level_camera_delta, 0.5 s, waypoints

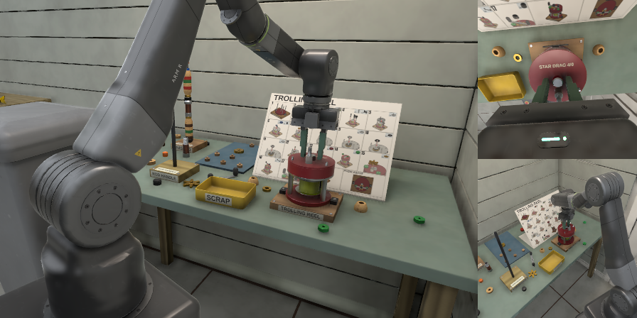R 197 268 820, 0 100 0, 90 0 -43, 33. Base. Camera 417, 1 33 94, 100 -2 0

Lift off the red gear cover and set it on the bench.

R500506500500500500467
